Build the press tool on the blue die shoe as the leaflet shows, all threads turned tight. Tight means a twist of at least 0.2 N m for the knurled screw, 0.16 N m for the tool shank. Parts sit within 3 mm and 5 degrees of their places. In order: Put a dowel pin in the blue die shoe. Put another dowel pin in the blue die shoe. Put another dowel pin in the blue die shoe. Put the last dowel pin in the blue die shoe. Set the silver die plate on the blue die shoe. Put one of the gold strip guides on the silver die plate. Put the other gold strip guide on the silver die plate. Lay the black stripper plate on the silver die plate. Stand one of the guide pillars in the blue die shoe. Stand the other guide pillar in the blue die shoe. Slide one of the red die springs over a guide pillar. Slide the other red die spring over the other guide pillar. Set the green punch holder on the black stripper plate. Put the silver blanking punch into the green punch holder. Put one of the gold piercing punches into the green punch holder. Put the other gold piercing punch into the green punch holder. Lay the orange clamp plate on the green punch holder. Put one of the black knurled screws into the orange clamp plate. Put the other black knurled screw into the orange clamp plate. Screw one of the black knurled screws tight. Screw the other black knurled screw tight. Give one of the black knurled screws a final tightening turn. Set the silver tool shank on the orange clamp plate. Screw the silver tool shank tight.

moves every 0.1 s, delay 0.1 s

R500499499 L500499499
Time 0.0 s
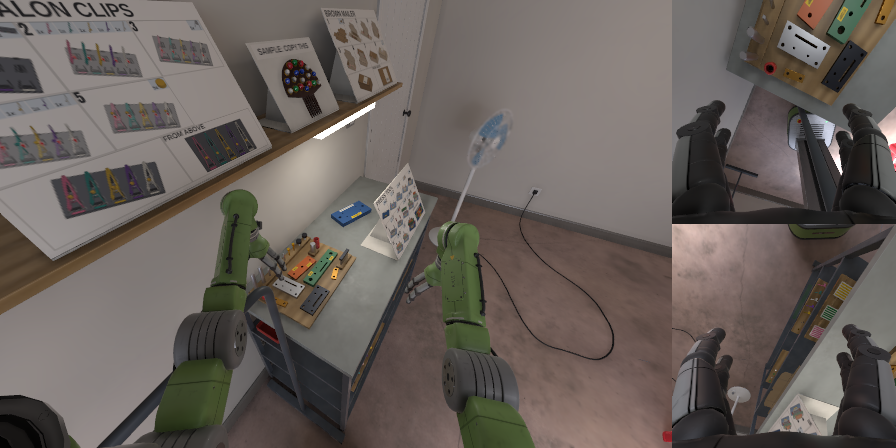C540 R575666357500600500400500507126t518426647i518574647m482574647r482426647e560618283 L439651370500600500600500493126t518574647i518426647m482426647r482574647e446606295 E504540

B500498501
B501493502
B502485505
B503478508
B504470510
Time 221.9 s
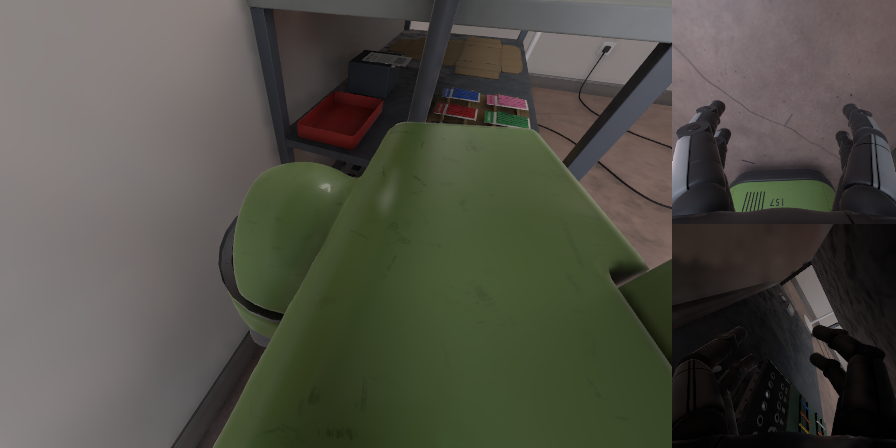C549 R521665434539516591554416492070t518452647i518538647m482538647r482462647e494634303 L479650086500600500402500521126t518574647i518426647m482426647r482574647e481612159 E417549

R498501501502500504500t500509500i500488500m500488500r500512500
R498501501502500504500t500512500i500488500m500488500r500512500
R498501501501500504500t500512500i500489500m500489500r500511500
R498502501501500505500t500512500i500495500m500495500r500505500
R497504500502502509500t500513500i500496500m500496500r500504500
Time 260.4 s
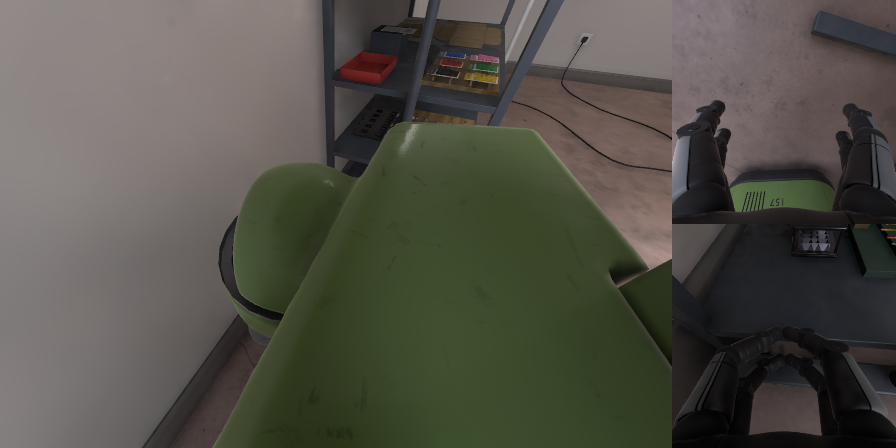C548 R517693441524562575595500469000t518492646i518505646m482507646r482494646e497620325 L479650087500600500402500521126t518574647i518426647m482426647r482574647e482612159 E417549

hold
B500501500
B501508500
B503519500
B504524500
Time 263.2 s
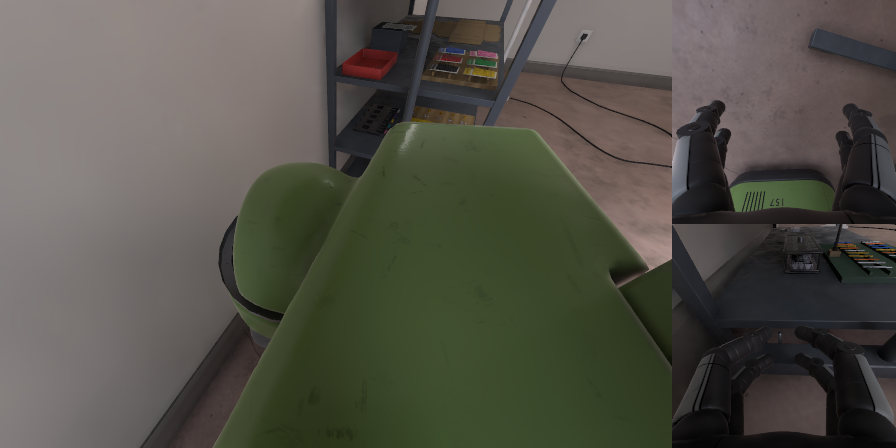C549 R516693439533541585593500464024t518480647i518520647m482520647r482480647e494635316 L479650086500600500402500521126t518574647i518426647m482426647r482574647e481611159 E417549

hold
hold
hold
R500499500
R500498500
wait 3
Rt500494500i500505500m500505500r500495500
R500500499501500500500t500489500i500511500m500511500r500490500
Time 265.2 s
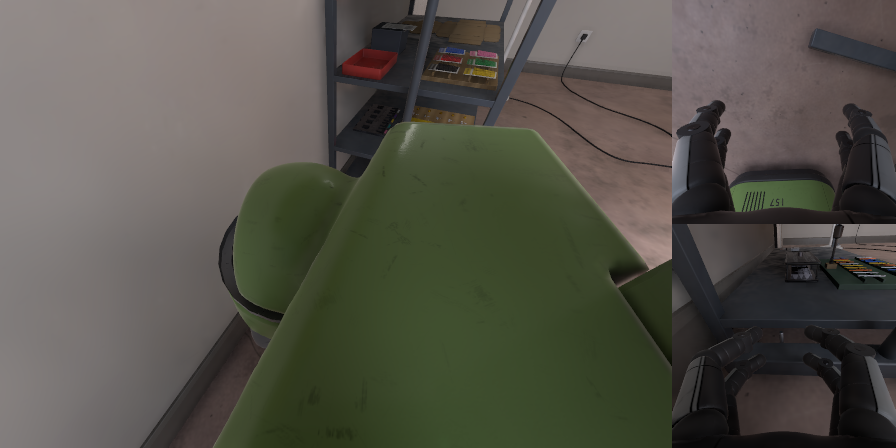C549 R515694438535529589593500464046t518469647i518531647m482531647r482469646e493639314 L479650086500600500402500521126t518574647i518426647m482426647r482574647e481611159 E417549

R499500499502500499500
R499500499
hold
hold
hold
R500500500 B500499500
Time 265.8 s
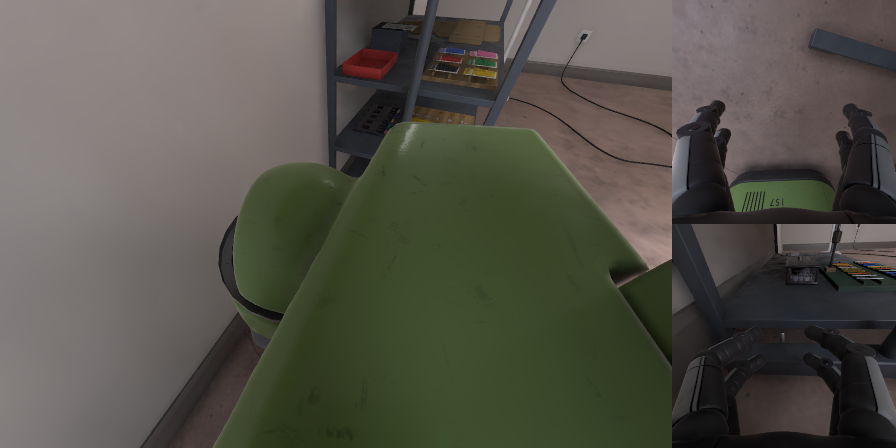C549 R515694438535527590593500464046t518469647i518531647m482531647r482469646e493639314 L479650086500600500402500521126t518574647i518426647m482426647r482574647e481611159 E417549

B499497500
B499494500
B498490500
B498488500
B497487500
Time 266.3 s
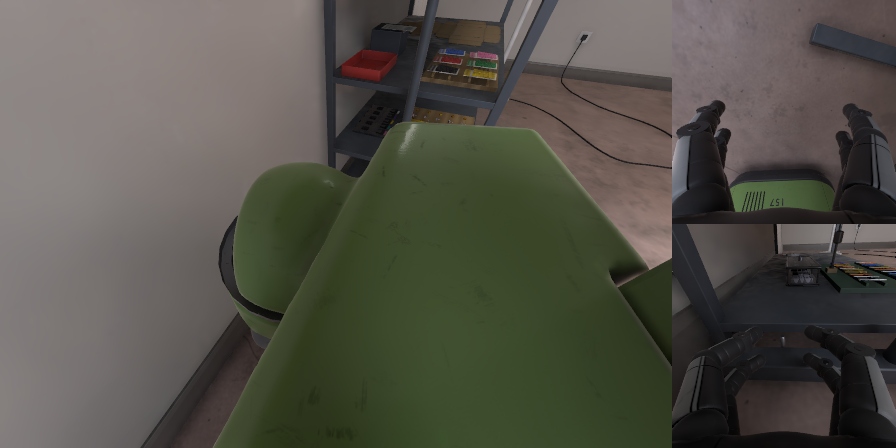C549 R515694438535527590593500464046t518469647i518531647m482531647r482469646e493639314 L479650086500600500402500521126t518574647i518426647m482426647r482574647e481611158 E417549

B497487500
B497487500
B497488499
B497490499
B498494499
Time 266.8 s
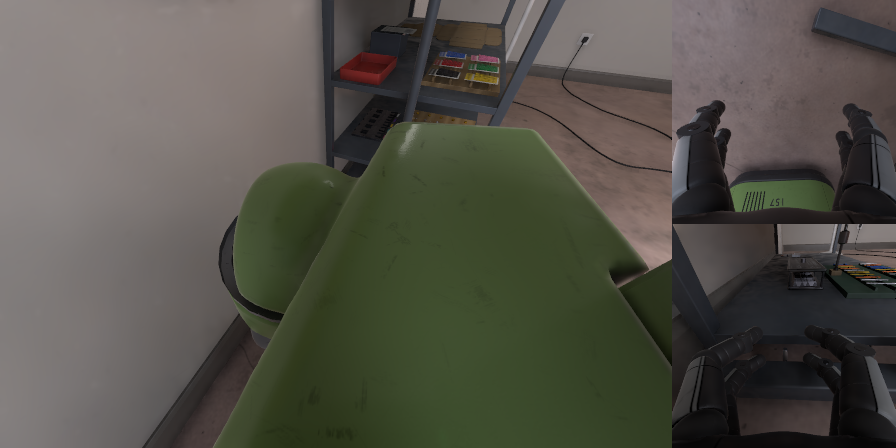C548 R515694438535527590593500464046t518469647i518531647m482531647r482469646e493639314 L479650086500600500402500521126t518574647i518426647m482426647r482574647e481612159 E417549

hold
hold
hold
hold
hold
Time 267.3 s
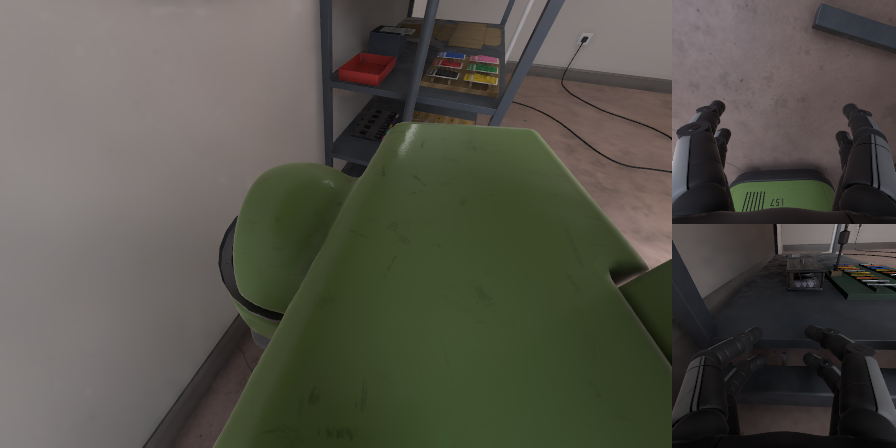C548 R515693438535527590593500464046t518469647i518531647m482531647r482469646e493639315 L479651086500600500402500521126t518574647i518426647m482426647r482574647e481612159 E417549

Rt500502500i500497500m500498500r500502500
R500502501t500508500i500491500m500492500r500507500
R501504502t500512500i500488500m500488500r500512500
R501504502t500503499i500495498m500495499r500504499
R501504502t500506498i500490497m500490497r500510498
R501503502t500503500i500497500m500497500r500502500
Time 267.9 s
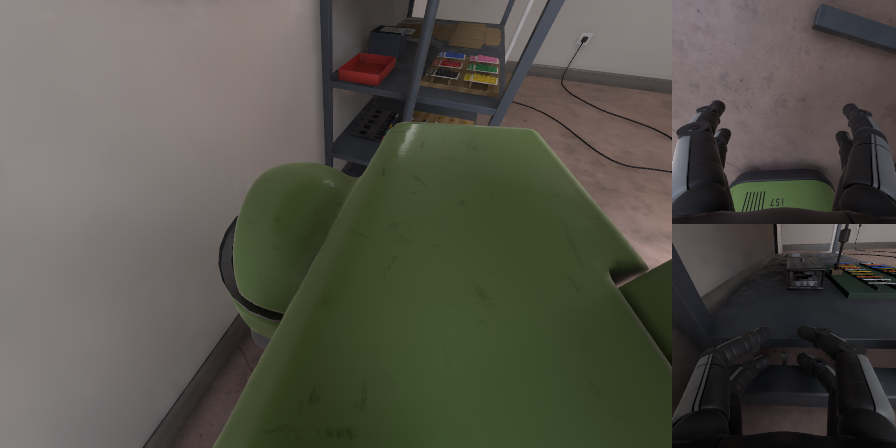C548 R515694438535527590593500464027t518478646i518522647m482522647r482478646e494639316 L479650086500600500402500521126t518574647i518426647m482426647r482574647e481611159 E417549

R501503502t500502500i500498500m500498500r500502500
R501503503t500504499i500495499m500495499r500505499
R502502503t500499500i500501500m500501500r500499500
R502502503t500503499i500496499m500496499r500504499
R501501503t500499502i500503502m500502502r500499502
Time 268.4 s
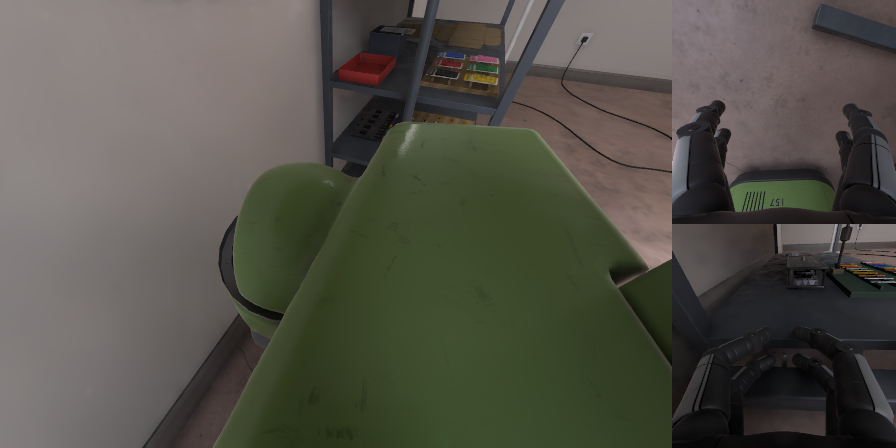C548 R516695440535527590593500464018t518482645i518516645m482517645r482482645e494637319 L479650086500600500402500521126t518574647i518426647m482426647r482574647e481612159 E417549

Rt500500501i500499500m500499500r500501500
R500502501t500503499i500494498m500493498r500506498
Rt500499500i500502500m500501500r500499500
R501501501i500503501m500503501r500498501
Rt500498501
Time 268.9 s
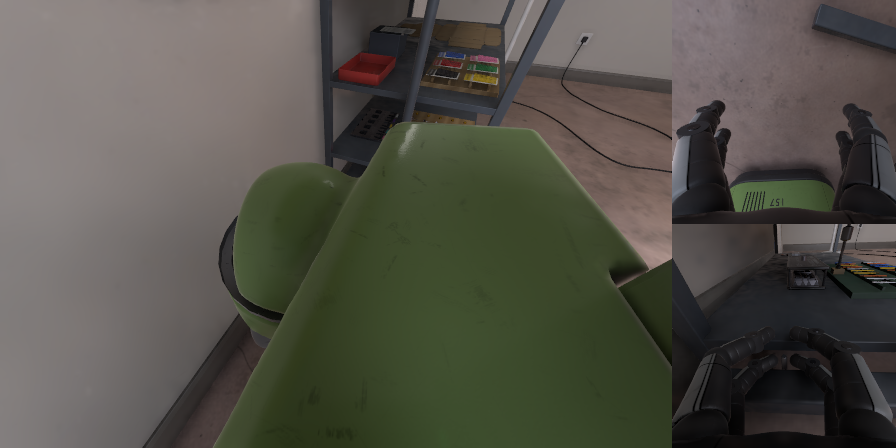C548 R516695441535527590593500464015t518483645i518514645m482514645r482485645e494636320 L479650086500600500402500521126t518574647i518426647m482426647r482574647e481611159 E417549

hold
hold
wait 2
R500502500
hold
hold
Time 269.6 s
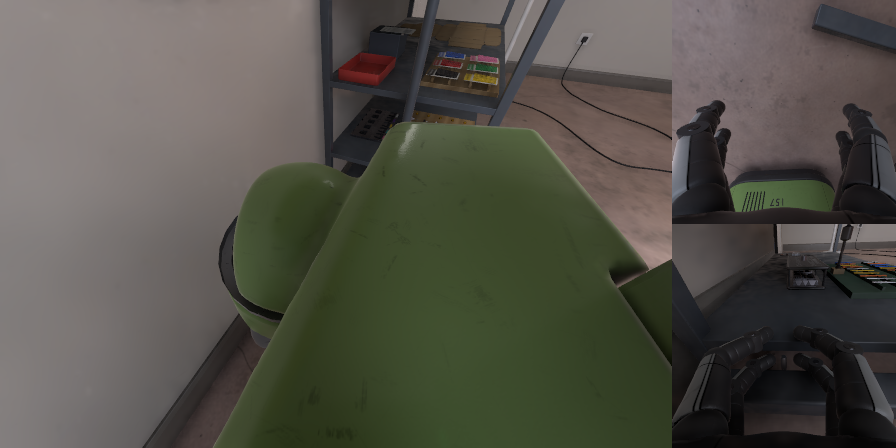C548 R516695441535527590593500464021t518481646i518518646m482519646r482482646e494636320 L479650086500600500402500521126t518574647i518426647m482426647r482574647e481611159 E417549

hold
R499501501t500501500i500498500m500498500r500502500
Rt500505499i500493498m500493498r500507498
Rt500504500i500496500m500496500r500504500
Rt500504500i500496500m500496500r500504500
Rt500503501i500498501m500498501r500502501
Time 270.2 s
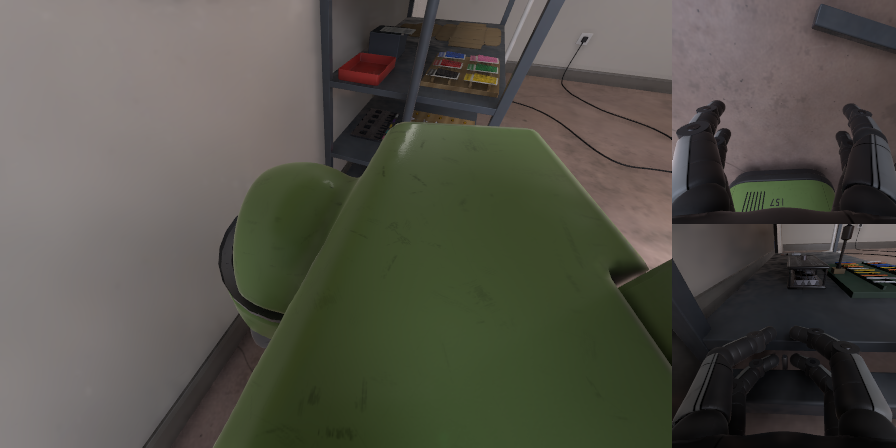C548 R516696441535527590593500464013t518485646i518514646m482514646r482486646e494636321 L479650086500600500402500521126t518574647i518426647m482426647r482574647e481611159 E417549

Rt500504501i500497501m500497501r500503501
Rt500504500i500496500m500496500r500504500
Rt500505500i500495500m500495500r500504500
Rt500506500i500495500m500495500r500505500
Ri500495500m500499500r500500501
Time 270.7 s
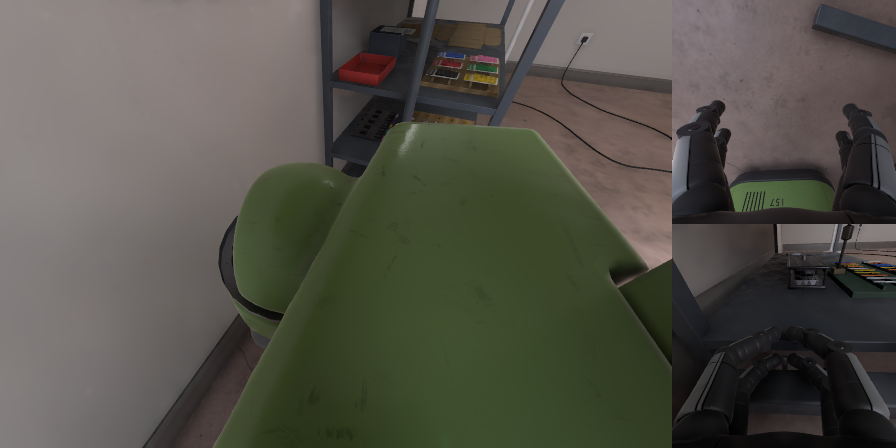C548 R516696441535527590593500464003t518491647i518509646m482511647r482489647e494636321 L479650086500600500402500521126t518574647i518426647m482426647r482574647e481611159 E417549

Rt500504500i500495500m500500499r500500499
Rt500502498i500496498m500493497r500506497
Rt500505496i500492495m500489495r500511495
Rt500502498i500496497m500493498r500507498
Rr500506498
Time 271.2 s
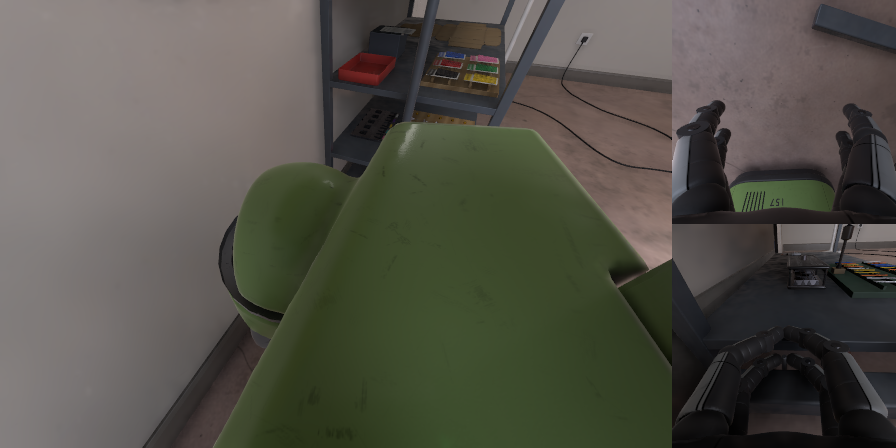C548 R516696441535527590593500464000t518494646i518506646m482510646r482490646e494636321 L479650086500600500402500521126t518574647i518426647m482426647r482574647e481611159 E417549

hold
hold
hold
R500500500
R499499499
R499498499
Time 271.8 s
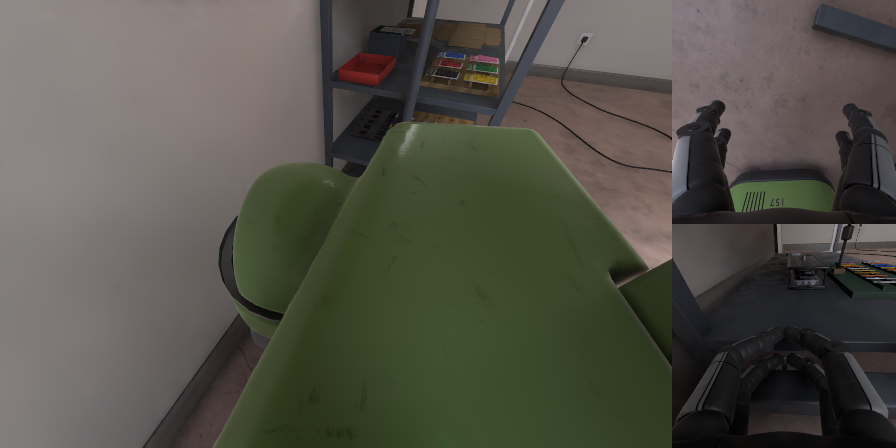C548 R516695441535527590593500464000t518494646i518507646m482510647r482490647e494636321 L479650086500600500402500521126t518574647i518426647m482426647r482574647e481611159 E417549

R500497499
R500496500
R500495500
R500492500
R500490501
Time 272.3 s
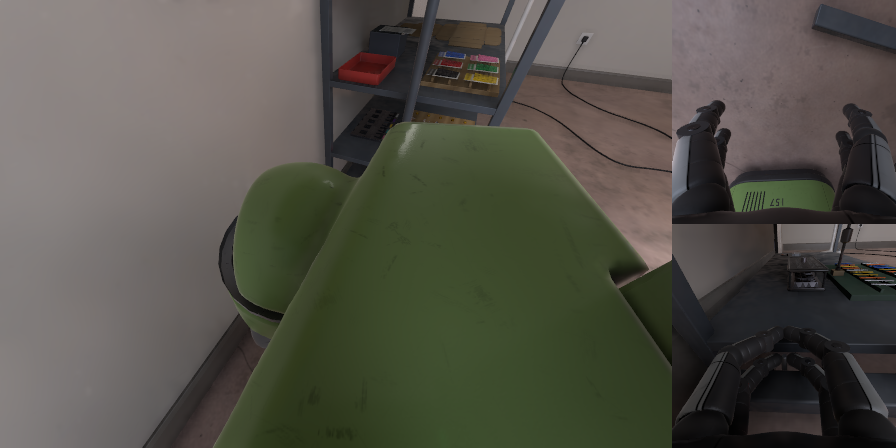C549 R516693440535527590593500464000t518494646i518507646m482510647r482490647e494637318 L479650086500600500402500521126t518574647i518426647m482426647r482574647e481611159 E417549

R500493501
R500492500
R500491500
R500491500
R500492500
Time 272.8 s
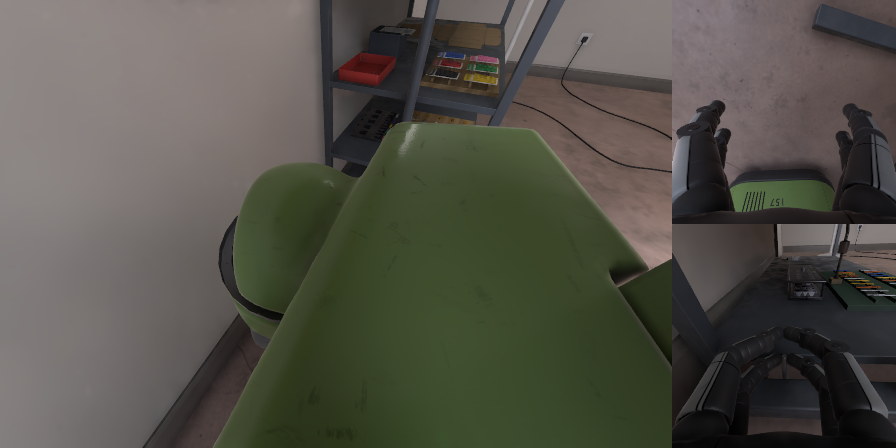C548 R516688440535527590593500464000t518494646i518507646m482510647r482490647e494639315 L479650086500600500402500521126t518574647i518426647m482426647r482574647e481612159 E417549

R500492500
R501493500
R501495500
R500495501
hold
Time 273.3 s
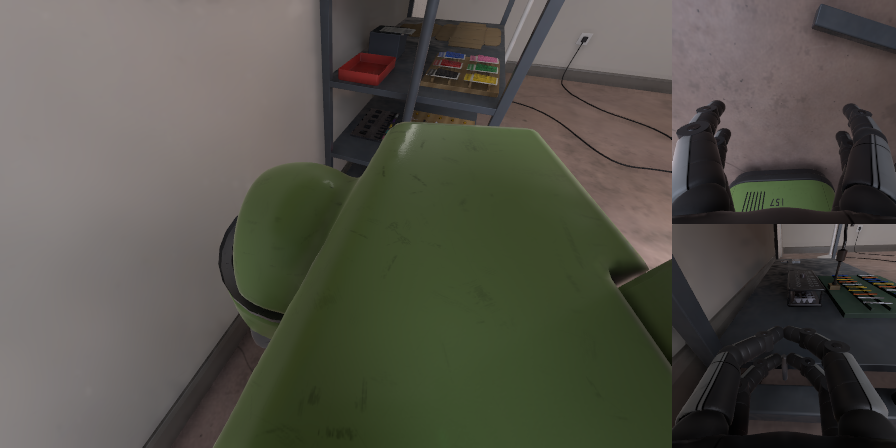C548 R516684441535527590593500464000t518494646i518507646m482510647r482490647e494639313 L479650086500600500402500521126t518574647i518426647m482426647r482574647e481612159 E417549

R500500500
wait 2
R501498500 L500497500
R501492500e500492499 L500491500e500491500
R500484500e500484499 L500483500e500483500
R500479500e500480499 L501477500e500479500
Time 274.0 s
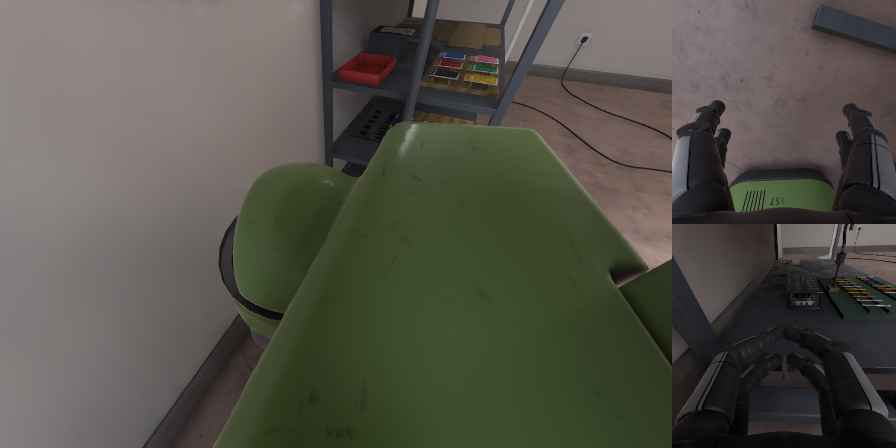C549 R516683441535527590593500464000t518494646i518507646m482510647r482490647e494639313 L479650086500600500402500521126t518574647i518426647m482426647r482574647e482611159 E417549

R500479500e500480499 L501478501e500479500
R500484500e500480501 L500482500e500482500
R500492500e500486501 L500490500e500490500
hold
hold
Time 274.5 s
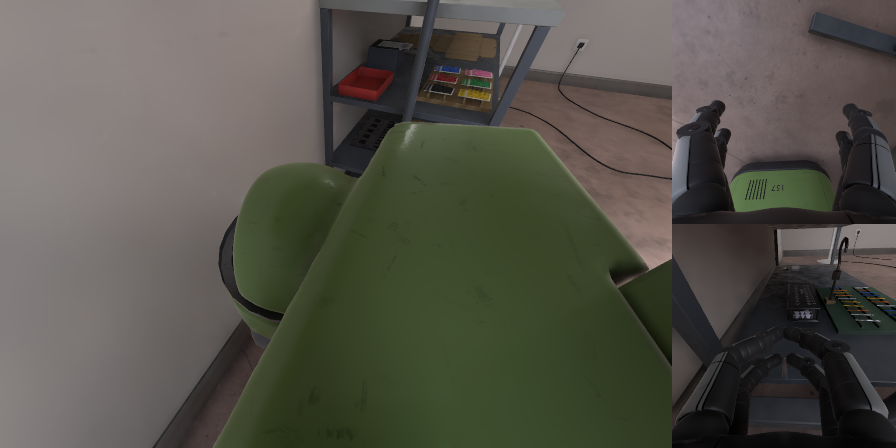C548 R516683441535527590593500464000t518494646i518507646m482510647r482490647e494639313 L479650086500600500402500521126t518574647i518426647m482426647r482574647e481611159 E417549

hold
hold
hold
B499505500
B498519500
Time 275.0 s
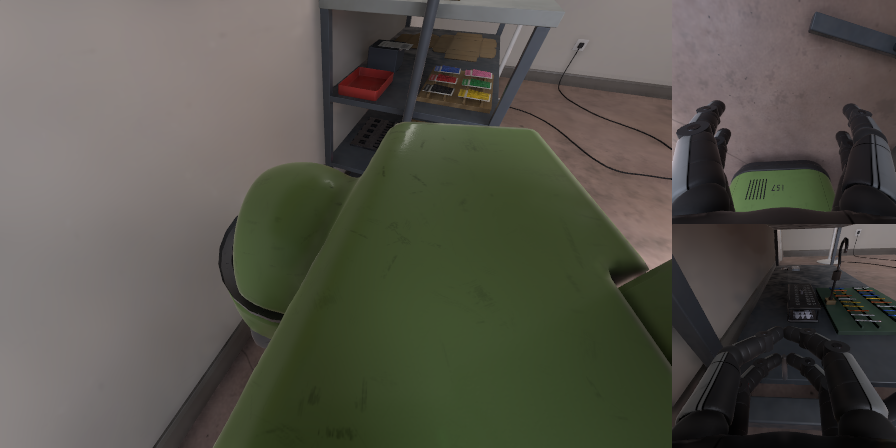C549 R516683441535527590593500464000t518494646i518507646m482510647r482490647e494639313 L479650086500600500402500521126t518574647i518426647m482426647r482574647e481611159 E417549

B496535500
B495547499
B494551500
B495549501
B497541501
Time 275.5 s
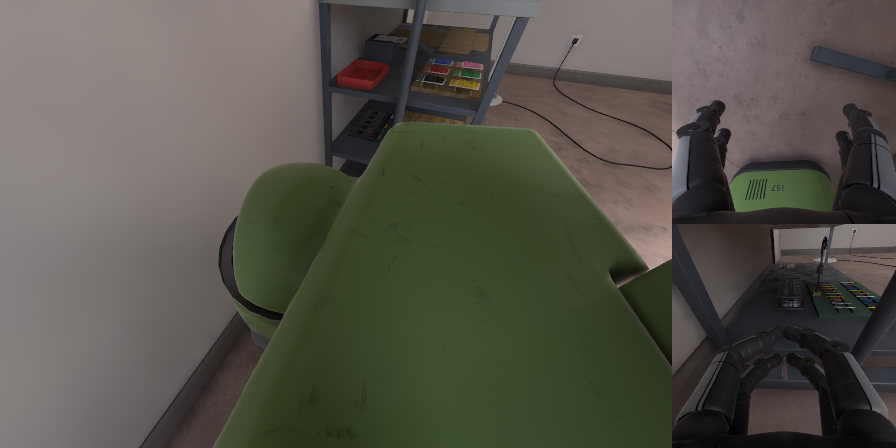C549 R515683440535527590593500464000t518494646i518507646m482510647r482490647e493638315 L479650086500600500402500521126t518574647i518426647m482426647r482574647e481611162 E417549

B498527500
B499511500
B495502500
B488502500
B478506500
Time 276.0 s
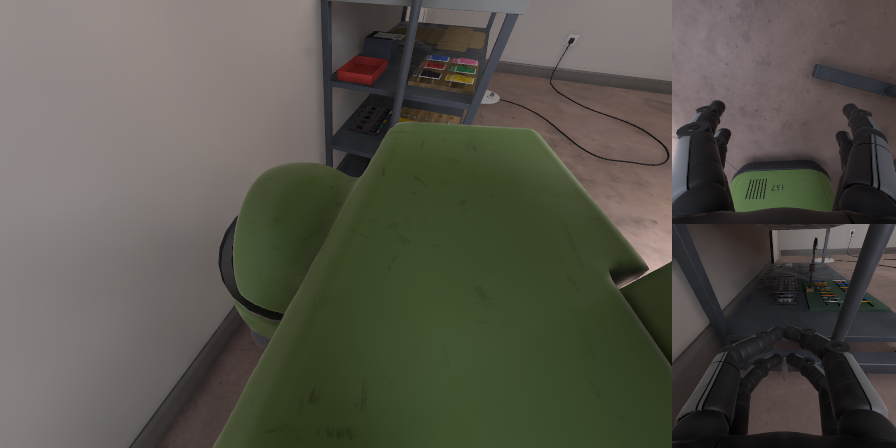C549 R516684440535527590593499464000t518494646i518507646m482510647r482490647e493638312 L479650086500600500402500521126t518574647i518426647m482426647r482574647e481611159 E417549

B469510500
B461513499
B454515499
B448516499
B443517499
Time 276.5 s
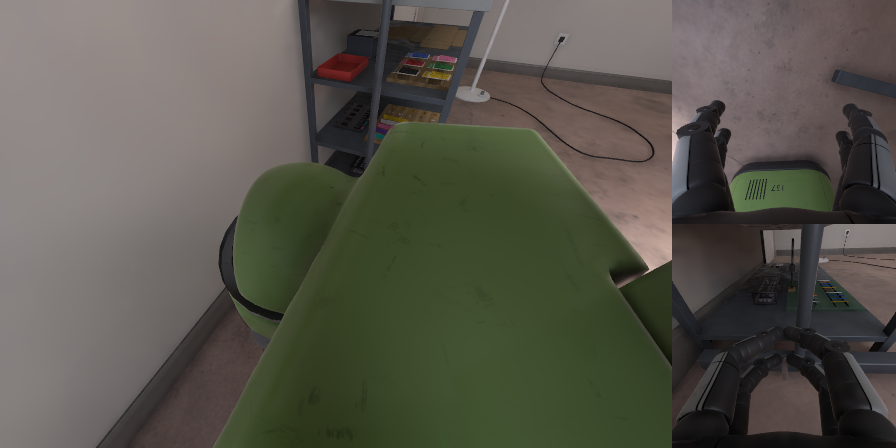C549 R515683440535527590593500464000t518494646i518507646m482510647r482490647e491638313 L479650086500600500402500521126t518574647i518426647m482426647r482574647e478611160 E417549

B439519499
B436520499
B434521498
B433521498
B433521499
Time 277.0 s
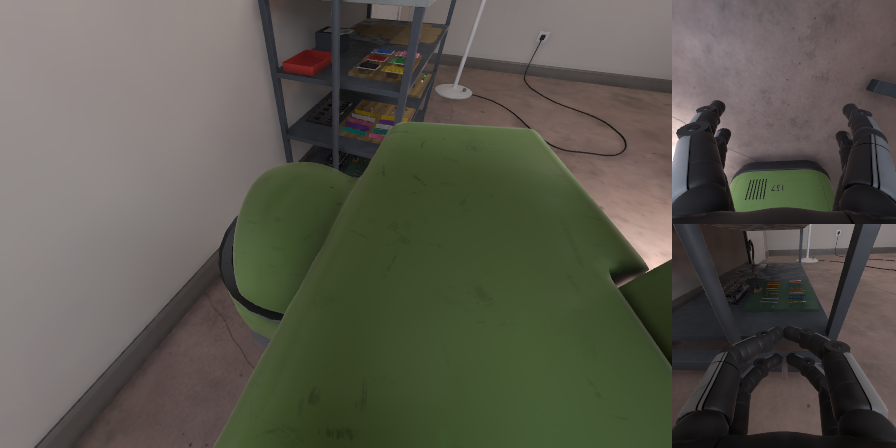C549 R515683440535527590593500464000t518494646i518507646m482510647r482490647e489638314 L479650086500600500402500521126t518574647i518426647m482426647r482574647e477611160 E417549

B434521499
B437520499
B442518499
B447516499
B452515499
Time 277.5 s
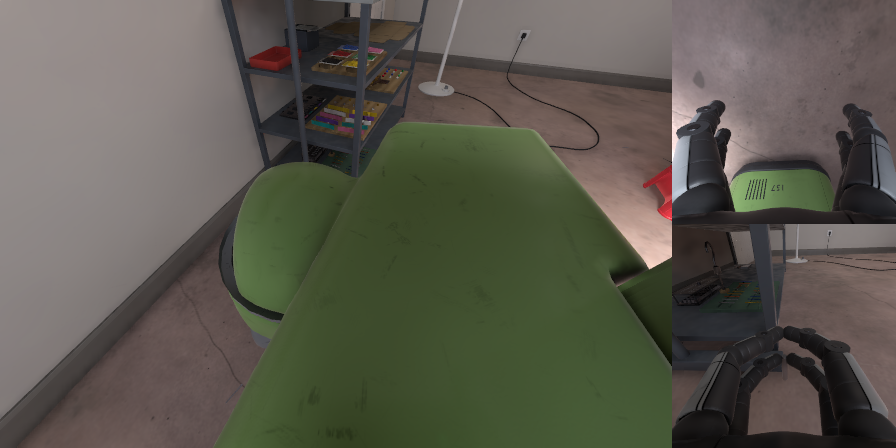C549 R515683440535527590593500464000t518494646i518507646m482510647r482490647e490638314 L479650086500600500402500521126t518574647i518426647m482426647r482574647e478611160 E417549

B459513499
B467511499
B475508499
B484505500
B493502500
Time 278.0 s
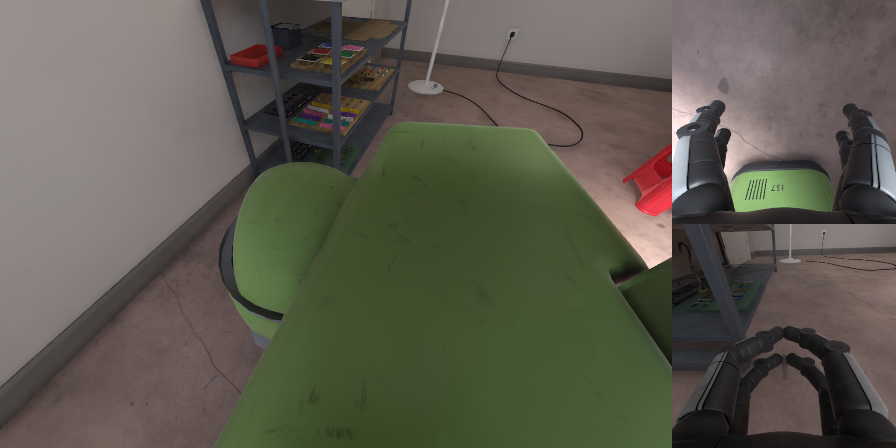C549 R515683440535527590593500464000t518494646i518507646m482510647r482490647e492638313 L479650086500600500402500521126t518574647i518426647m482426647r482574647e480611159 E417549

hold
hold
hold
hold
R500499500
R500497500 L500498500
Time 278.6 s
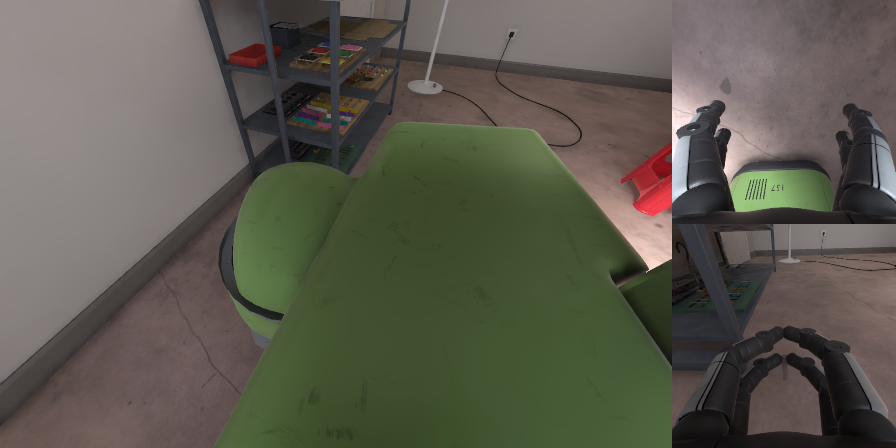C549 R515683440535527590593500464000t518494646i518507646m482510647r482490647e493638312 L479650086500600500402500521126t518574647i518426647m482426647r482574647e481611159 E417549

R500494500e500494500 L500494500e500494500
R500490500e500489500 L500491500e500490500
R500487500e500486500 L500488500e500487500
R500485499e500485500 L500485500e500485500
R500481500e500482500 L500482499e500482500
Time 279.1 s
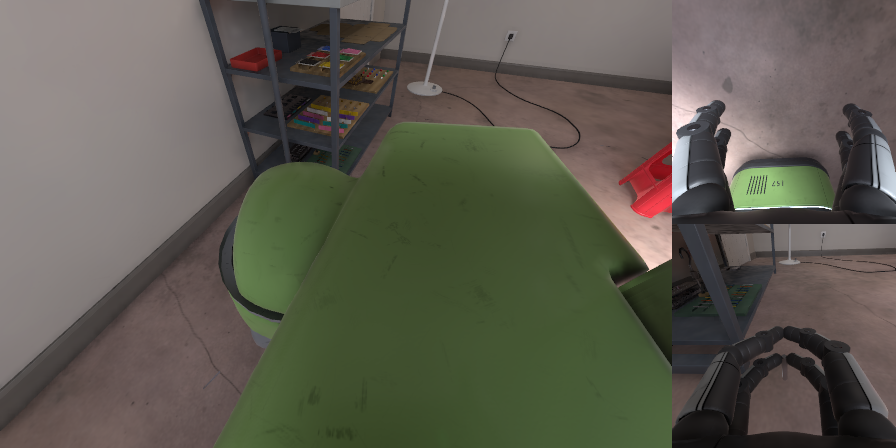C549 R515683440535527590593500464000t518494646i518507646m482510647r482490647e493639312 L479650086500600500402500521126t518574647i518426647m482426647r482574647e481612159 E417549

R500478500e500480499 L500479499e500479499
R500475500e500479499 L500476500e500477500
R500474500e500478498 L500475500e500476500
R500474500e500478499 L500475500e500476500
R500475500e500477499 L500476500e500476500
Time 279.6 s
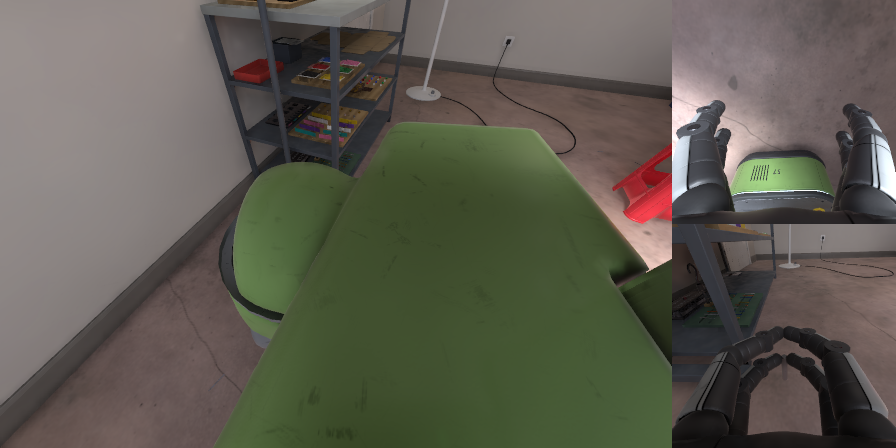C549 R515682440535527590593500464000t518494646i518507646m482510647r482490647e493640312 L479648086500600500402500521126t518574647i518426647m482426647r482574647e481611159 E417549

R500478500e500477500 L500479500e500478500
R500478500e500478500 L500479500e500478500
R500477500e500478499 L500478500e500478500
R500477500e500478500 L500478500e500478500
R500479499i500497499e500478500 L500480499e500479500
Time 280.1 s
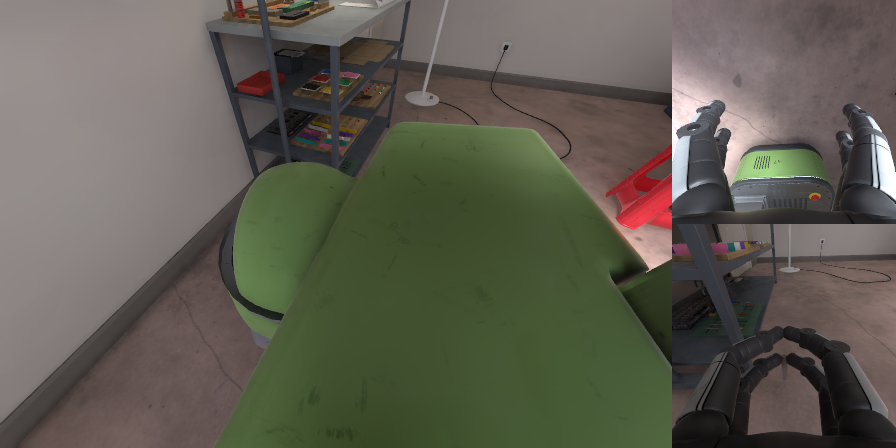C549 R515682440535527590593500464000t518494646i518507646m482510647r482490647e493640312 L479648086500600500402500521126t518574647i518426647m482426647r482574647e481611159 E417549

R500479500e500478500 L500479499e500478500
R500477500e500478500 L500478500e500478500
R500476500e500478500 L500477500e500478500
R500477500e500478500 L500478500e500478500
R500477500e500478500 L500478500e500478500
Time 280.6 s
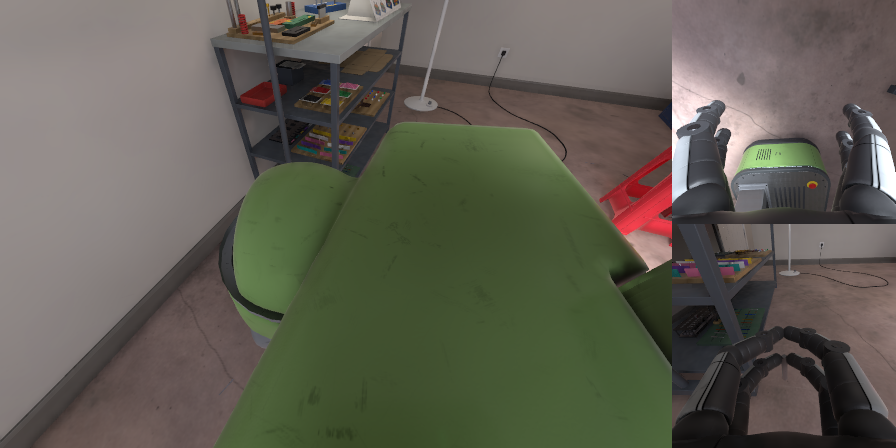C549 R515682440535527590593500464000t518494646i518507646m482510647r482490647e493640312 L479648086500600500402500521126t518574647i518426647m482426647r482574647e481611159 E417549

R500478500e500478500 L500479500e500478500
R500477500e500478500 L500478499e500478500
R500478499e500478500 L500479500e500479500
R500477499e500477500 L500478500e500478500
R500477500e500477500 L501477500e500476500
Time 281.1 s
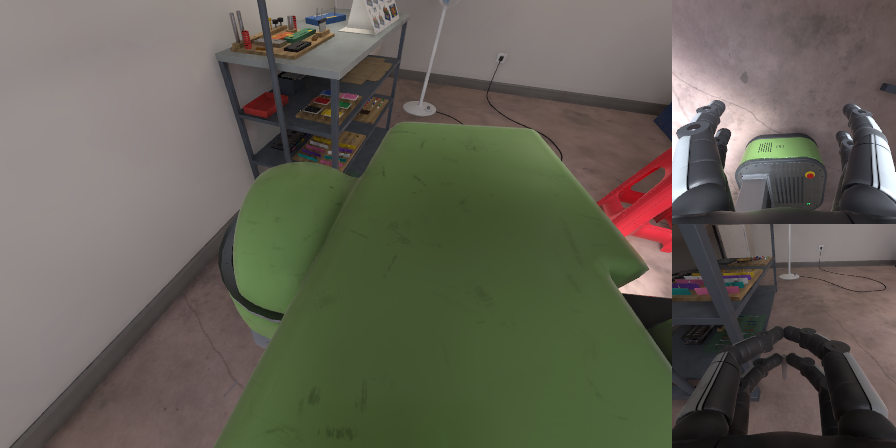C549 R515682440535527590593500464000t518494646i518507646m482510647r482490647e493640312 L479648086500600500402500521126t518574647i518426647m482426647r482574647e481611159 E417549

R500477500e500478500 L501478499e500477500
R500477500e500478500 L500478499e500478500
R500479500e500478500 L500479500e500479500
R500478500e500478500 L500479500e500479500
R500477500e500478500 L500478500e500478500
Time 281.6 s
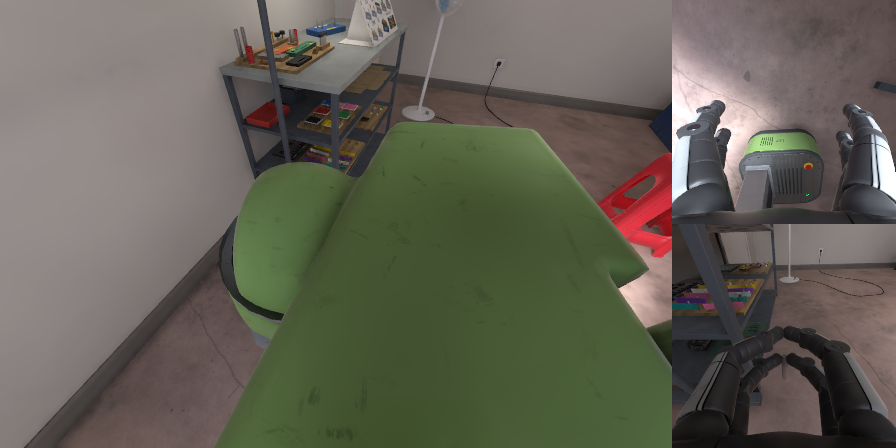C549 R515682440535527590593500464000t518494646i518507646m482510647r482490647e493639312 L479648086500600500402500521126t518574647i518426647m482426647r482574647e481611159 E417549

R500476500e500478500 L500477499e500477500
R500478500e500478500 L500479500e500478500
R500479499e500478500 L500479500e500479500
R500477499e500478500 L500478500e500478500
R500476500e500478500 L500477499e500477500
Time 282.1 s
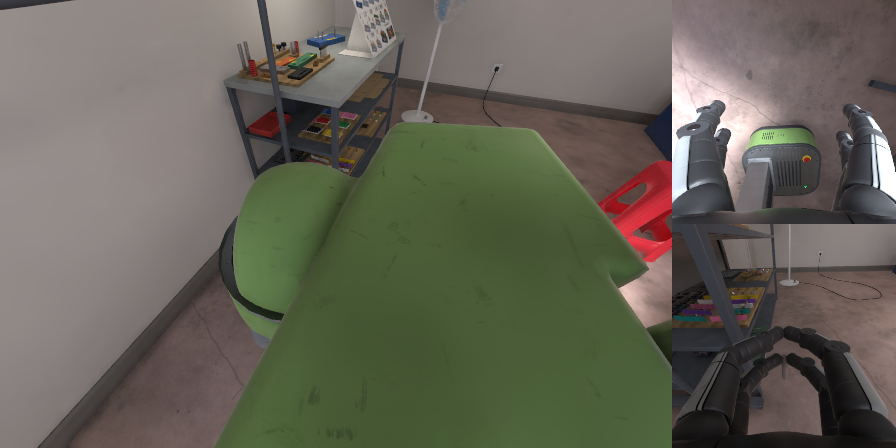C549 R515682440535527590593500464000t518494646i518507646m482510647r482490647e493640312 L479648086500600500402500521126t518574647i518426647m482426647r482574647e481611159 E417549

R500477500e500478500 L500478500e500478500
R500479500e500478500 L500479500e500479500
R500479500e500478500 L500479500e500479500
R500477500e500479500 L500479499e500478500
R500477500e500479500 L500479499e500478500
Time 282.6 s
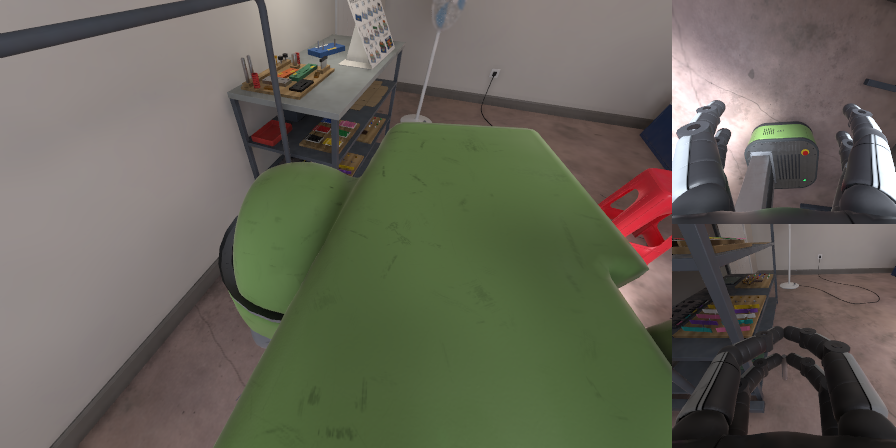C549 R515682440535527590593500464000t518494646i518507646m482510647r482490647e493639312 L479648086500600500402500521126t518574647i518426647m482426647r482574647e481611159 E417549

R500479499e500479500 L500480500e500480500
R500481499e500479501 L500482500e500482500
R500484500e500480502 L500485499e500483500
R500487500e500484502 L500488499e500486500
R501491500e500489501 L500491500e500491500
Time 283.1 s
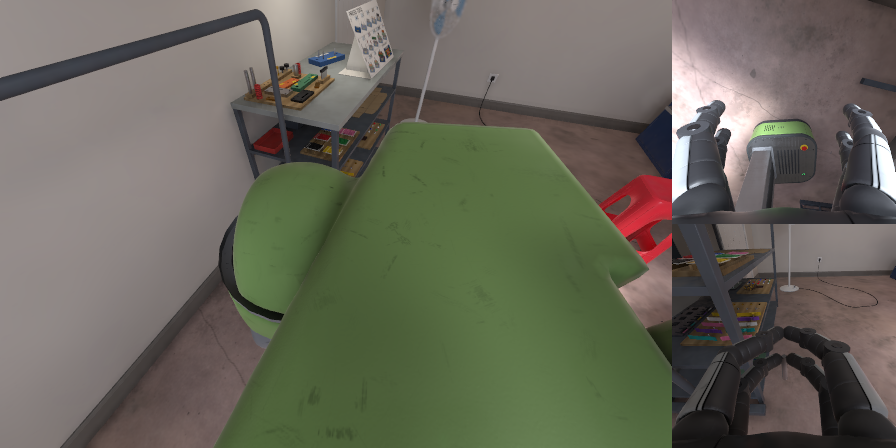C549 R515683440535527590593500464000t518494646i518507646m482510647r482490647e493639312 L479649086500600500402500521126t518574647i518426647m482426647r482574647e481611159 E417549

R501495500e500493501 L500494500e500495500
R500497500e500497501
Re500500500
hold
hold
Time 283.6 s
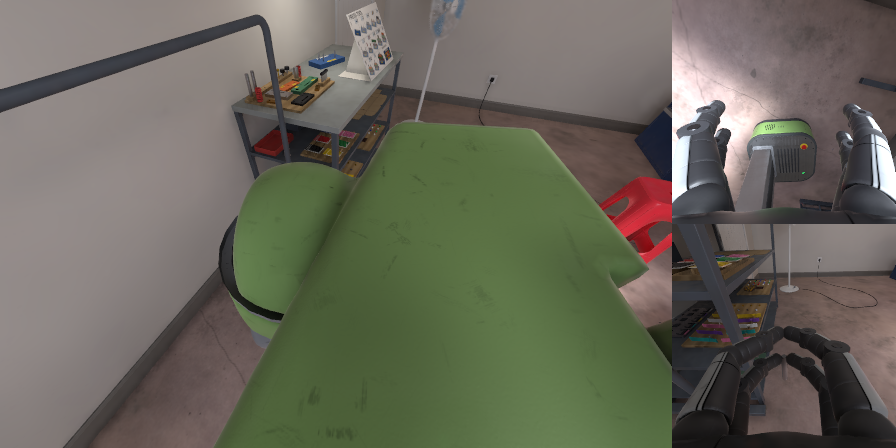C549 R515683440535527590593500464000t518494646i518507646m482510647r482490647e493638312 L479650086500600500402500521126t518574647i518426647m482426647r482574647e481611159 E417549

hold
R500497499e500499499 L500498500e500497500
R500491499e500493499 L500492500e500492500
R500484500e500486500 L500485500e500485500
R500477500e500482499 L500478499e500479500
R500475500e500480498 L500476499e500477499
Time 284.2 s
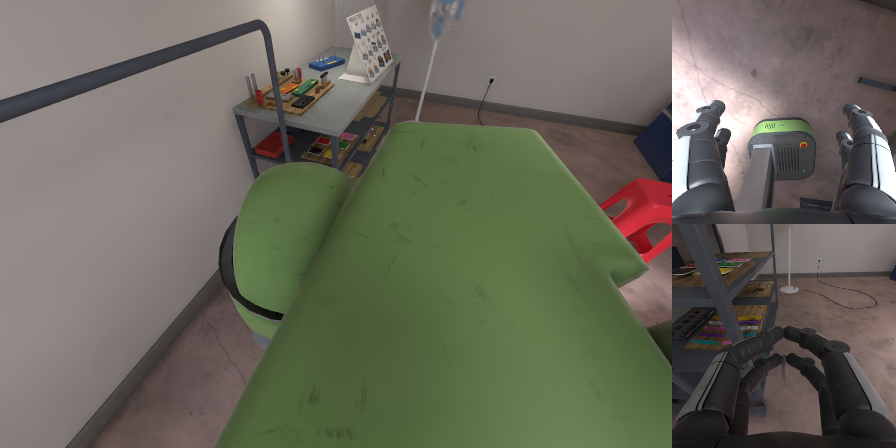C549 R515683440535527590593500464000t518494646i518507646m482510647r482490647e493638312 L479649086500600500402500521126t518574647i518426647m482426647r482574647e481611159 E417549

R500476500e500479499 L500477499e500477500
R500478500e500479500 L500479500e500478500
R500479500e500479500 L500480500e500480500
R500479500e500479500 L500479500e500479500
R500479500e500479500 L500480499e500479500
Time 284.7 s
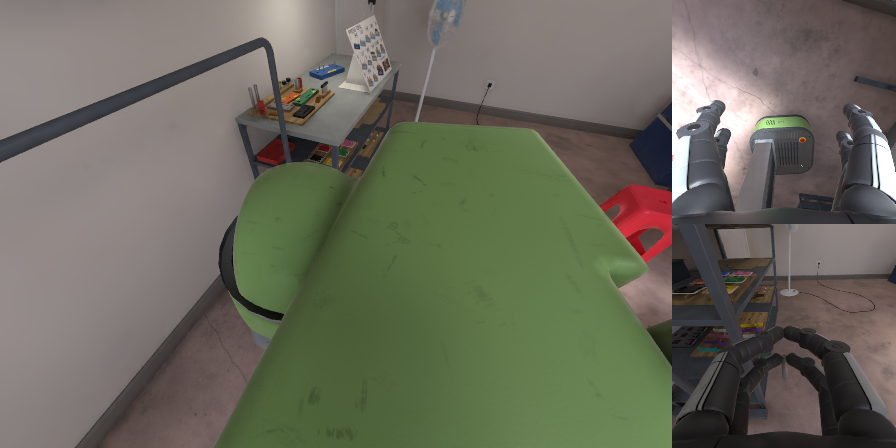C549 R515682440535527590593500464000t518494646i518507646m482510647r482490647e493639312 L479648086500600500402500521126t518574647i518426647m482426647r482574647e481611159 E417549

R500479499e500479500 L500480499e500480500
R500478499e500479499 L500479500e500479500
R500478500e500479500 L500479500e500479500
R500483500e500480502 L501484500e500483500
R500490500e500485502 L501491499e500489500
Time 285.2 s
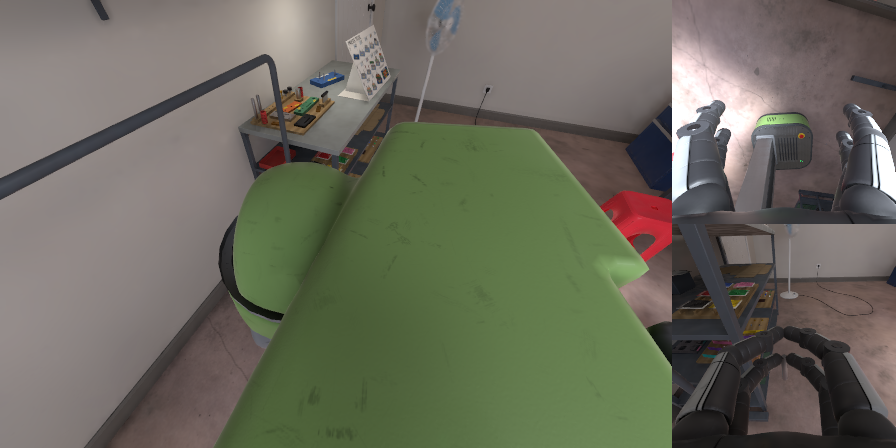C549 R515682440535527590593500464000t518494646i518507646m482510647r482490647e493639312 L479648086500600500402500521126t518574647i518426647m482426647r482574647e481611159 E417549

L500497499
hold
hold
hold
hold
R500497500
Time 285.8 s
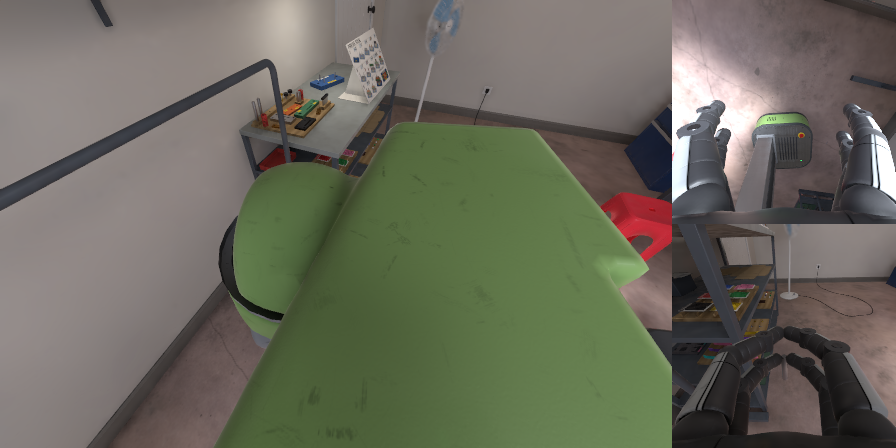C549 R515683440535527590593500464000t518494646i518507646m482510647r482490647e493638312 L479649086500600500402500521126t518574647i518426647m482426647r482574647e481611159 E417549

R499494500500501500500
R498490500500503500500
R497485501500504500500
R497480502500506500500
R496475502500507500500
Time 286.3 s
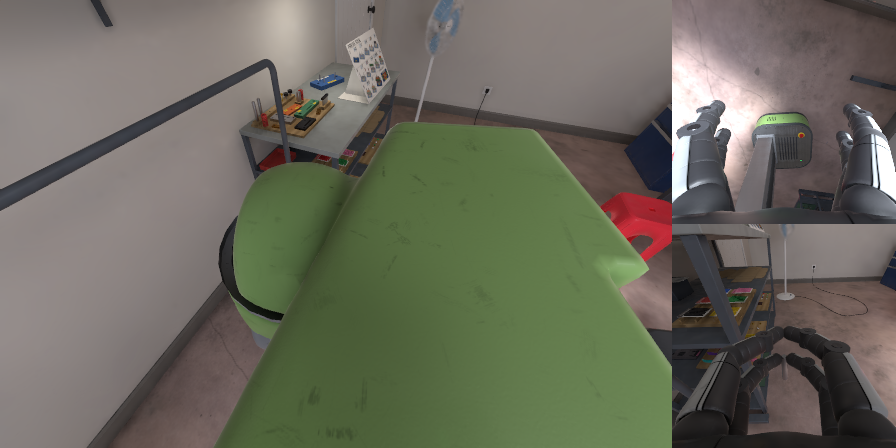C549 R514678441539527588592500460000t518494646i518507646m482510647r482490647e492637312 L479649086500600500402500521126t518574647i518426647m482426647r482574647e481611159 E417549

R494471503500508500500
R494469502500509500500
R493464503500510500500
R492462503500511500500
R491459503500512500500
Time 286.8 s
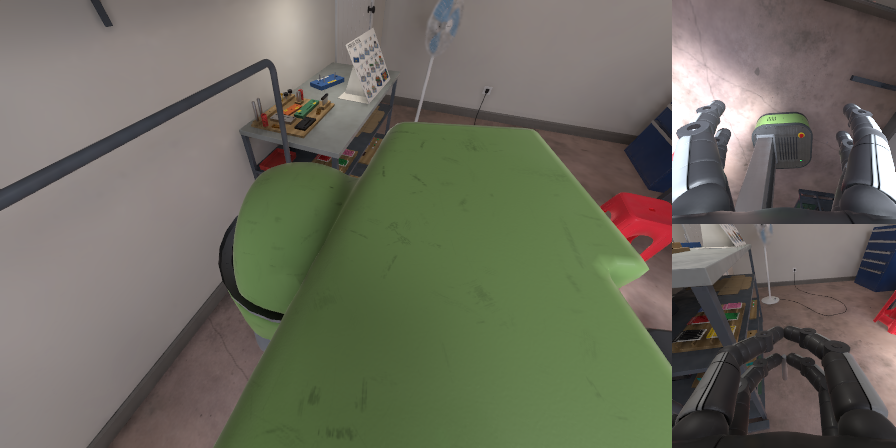C549 R511662442552527581584500446000t518494646i518507646m482510647r482490647e489633315 L479649086500600500402500521126t518574647i518426647m482426647r482574647e481611159 E417549

R490457502500512500500
R490456502500513500500
R490456501500513499500
R490455501501513499500
R490456501500513500500
